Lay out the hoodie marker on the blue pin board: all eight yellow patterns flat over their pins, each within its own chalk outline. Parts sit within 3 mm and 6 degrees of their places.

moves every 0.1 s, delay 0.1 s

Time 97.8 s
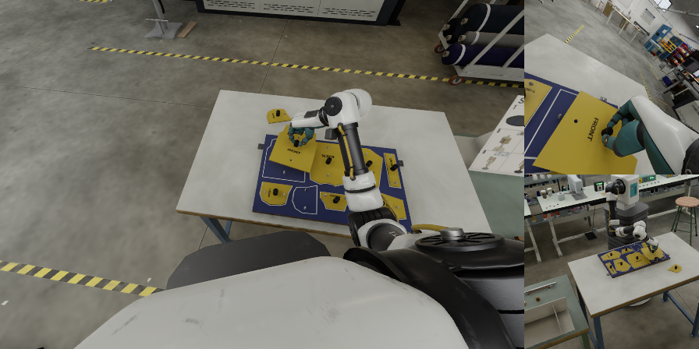C560 R526641360493600498408494539005t516532625i516559625m507545563r490543556l478542551e558623281

R488509493499495501500
R496508497
R499505498
R499503499
hold
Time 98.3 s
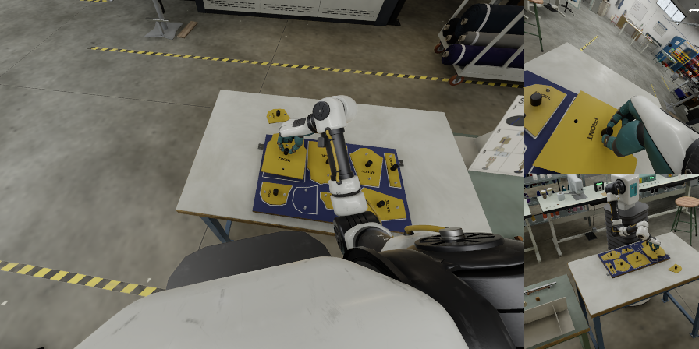C560 R521645357492600496405494532005t516532625i516559625m507545563r490543556l478542551e555624280

R499499499
hold
hold
hold
R499499499500500499500
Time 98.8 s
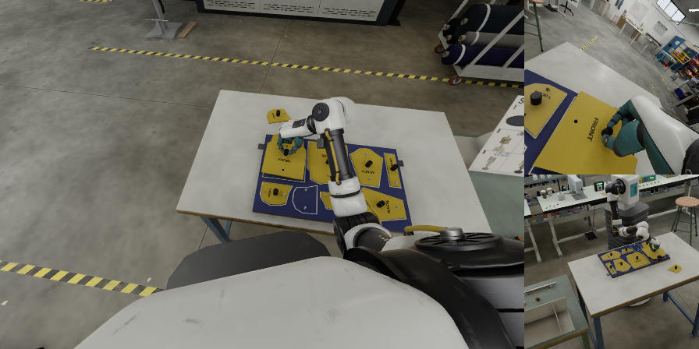C560 R521645357492600496405494532005t516532625i516559625m507545563r490543556l478542551e556624280

R499499499499499498500
R499499500498498497500
R500500500498498496500
R500500500498498496500
R499501499499498497500
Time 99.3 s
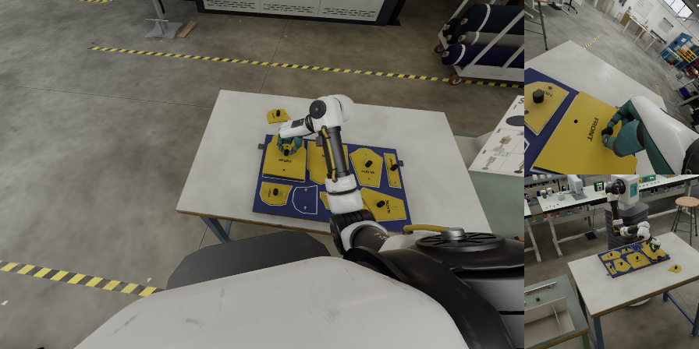C560 R521646357497600493405499530005t516532625i516559625m507545563r490543556l478542551e552624282

R499503499
R500504499
R500504499
R499503499t501509497i501493498
R499504499
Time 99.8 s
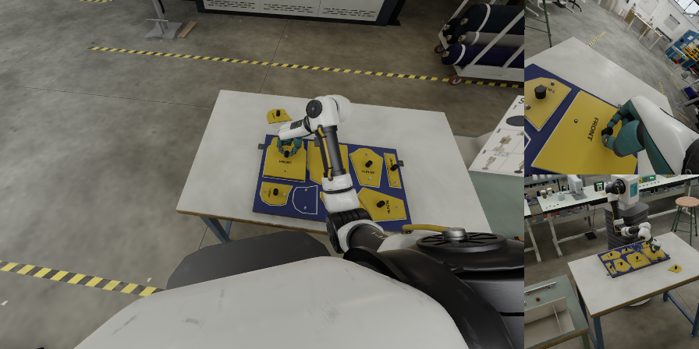C560 R522649357499600493404501528005t516533625i516560625m507545563r490543556l478542551e551624282

R499504499
R499503499
R499501499
hold
hold
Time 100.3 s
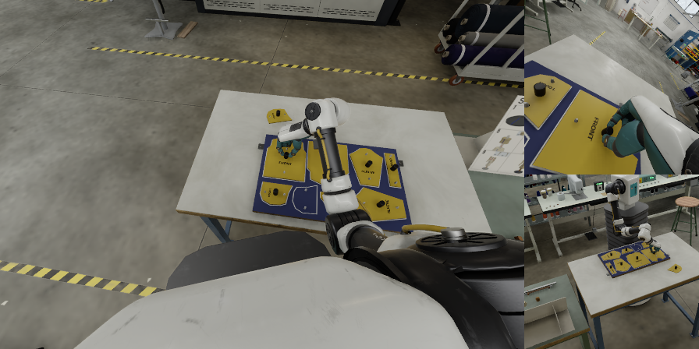C560 R522650357499600493404501528006t516532624i516560625m507545563r490543556l478542551e551624281

Rt500504499i500496499
R499499499t500499500i500499500
R499498499t500498500i500502500
R499497499t500496500i500504500
R499496499t500494500i500507500m500500502r500499502l500499501
R499494499m500500504r500497503l500500503
R500492499i499504500m500498507r500498506l500499503
R502488499m500498508r500499504l501498506
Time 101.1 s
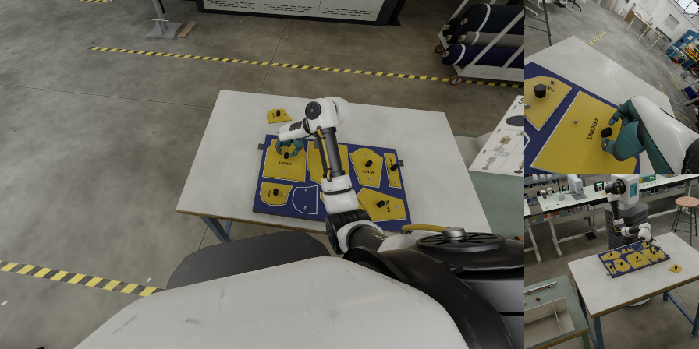C560 R522649357499600493404501528015t515526624i516568626m507544567r490540559l478541553e551624282

R513480497501498500500m500498505r500500503
R528475495501496500500m500500503r500500502l500500503
R543481492501493501500m499501502r500500502l500500502
R552492491501491501500r500500502
R556498490501491501500m500501502r500500502
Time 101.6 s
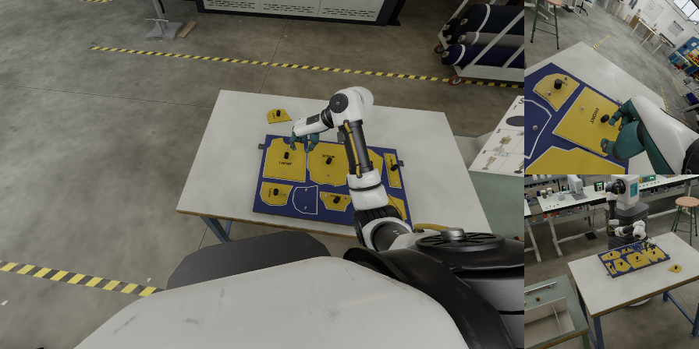C560 R538641355499600495402500519016t515525624i515569625m506543573r490540564l478539559e574617281

R556499490501491501500r500500502
R555498490501491501500m500500501
R555498491501491501500
R555498491501491501500
R555498491501491501500
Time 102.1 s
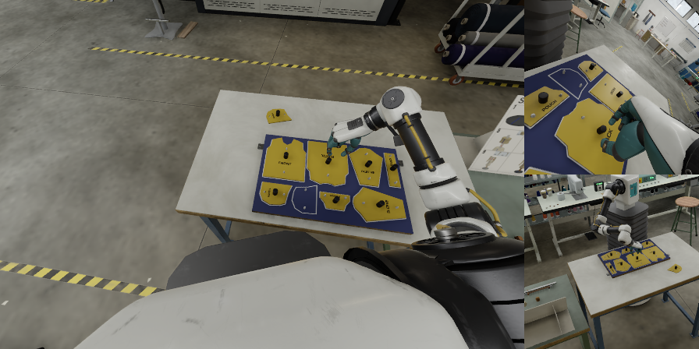C560 R568641350498600496400498502016t515525624i515569625m506543574r490540566l479539559e601599276

R553498491500492501500
R549499491500492501500
R536499493500494501500
R523498496500496500500
R510499498
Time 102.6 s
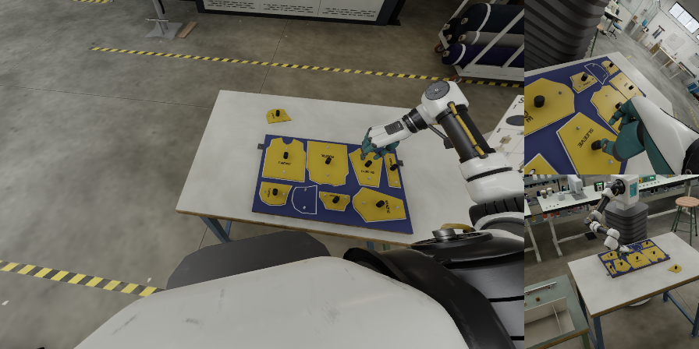C560 R590640346496600497401496490016t515525624i515569625m506543574r490540566l479539559e609588275

R502500499
hold
hold
hold
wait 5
R491499500500501500500
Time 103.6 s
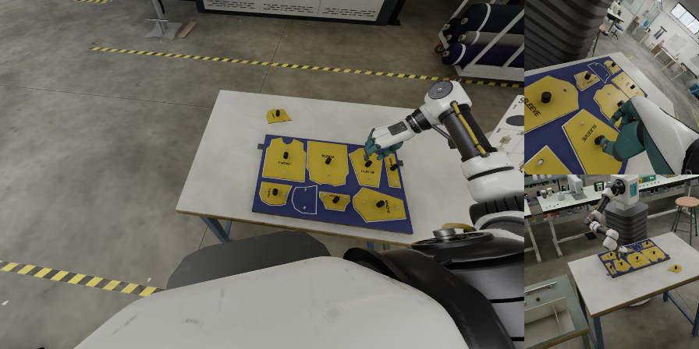C560 R591641346496600497401496490016t515525624i515569625m506543574r490540566l479539559e609588275

R481499501500503500500
R464499504501507500500
R450499506501510500500
R442498506500512500500
R439498507500513500500
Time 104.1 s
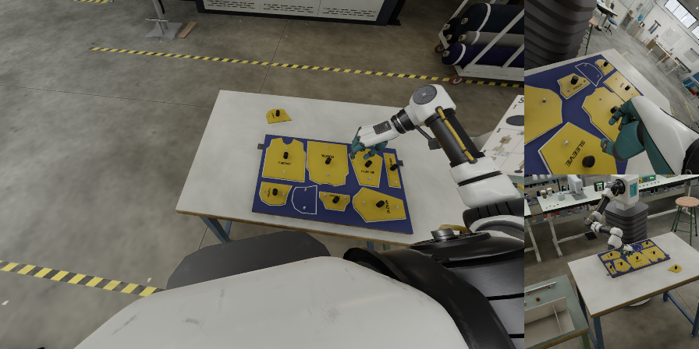C560 R575641348496600498400496501016t515525624i515569625m506543574r490540566l479539559e605595274

R438499507501513500500
R439499508501513500500
R440499508501513500500
R439499507501513500500
R440499507501512500500
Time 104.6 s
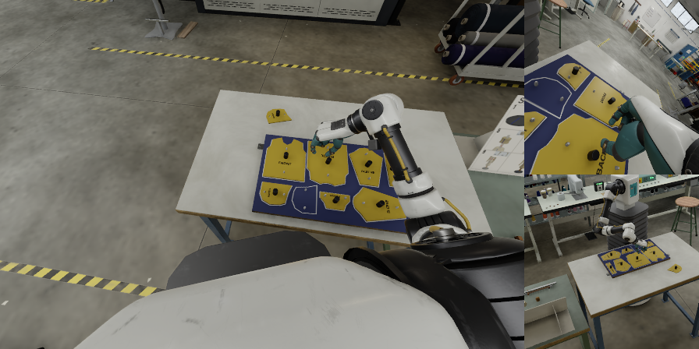C560 R543641353496600499403496525016t515525624i515569625m506543574r490540566l479539559e580617275

R444499507501511500500
R459499505500508499500
R474499502500506499500
R489500501
hold
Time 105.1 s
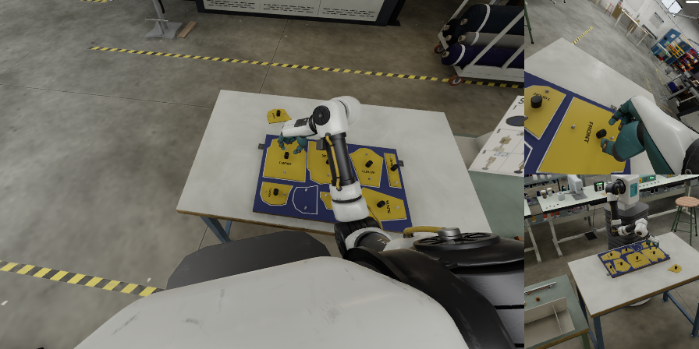C560 R522641356496600500409497540016t515525624i515569625m506543574r490540566l479539559e554626277

R500500499
hold
hold
hold
hold
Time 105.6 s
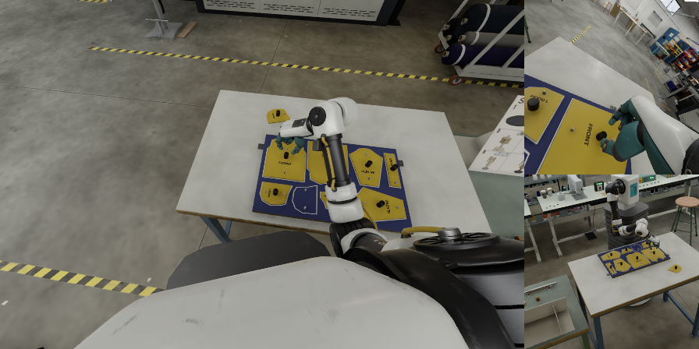C560 R521642356496600500409497540016t515525624i515569625m506543574r490540566l479539559e553626277

hold
hold
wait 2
R498499507500503500500
R497500517500507500500
R496501533500513500500
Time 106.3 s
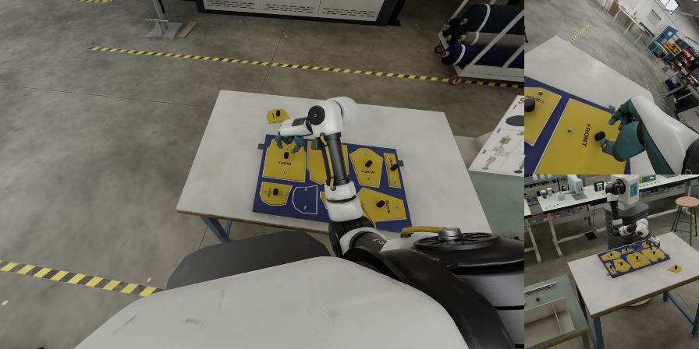C560 R521642359496600500411496545016t515525624i515569625m506543574r490540566l479539559e551625279

R495502548501519500500
R494503557501523499500
R494503559501524499500
R494503559501524499500
R494503558501524499500
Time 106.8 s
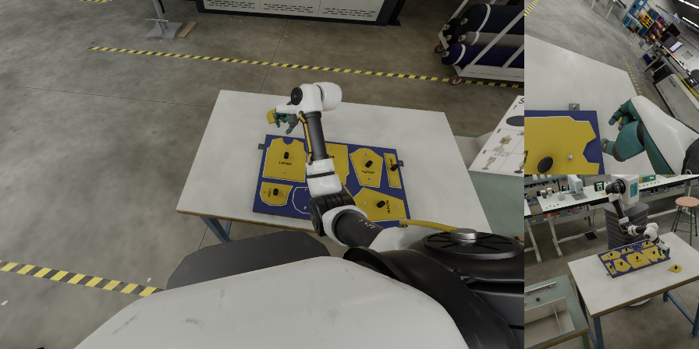C560 R519645388497600501434497575016t515525624i515569625m506543574r490540566l479539559e539617294

R494502556501523499500
R494501552502521499500
R496500540502516499500
R497500525502511500500
R499500512501506500500
